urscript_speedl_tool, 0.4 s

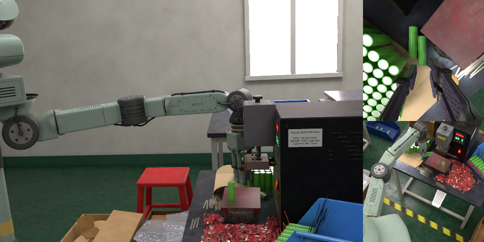R 176 463 1288, 3 100 -4, -86 0 -51, 24. Camera 529, -1 21 98, 100 6 0

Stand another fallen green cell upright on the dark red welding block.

speedl(in_tool([0.001, -0.006, 0.008, 0.00, -0.08, 0.01]), a=5)
rq_move(203)
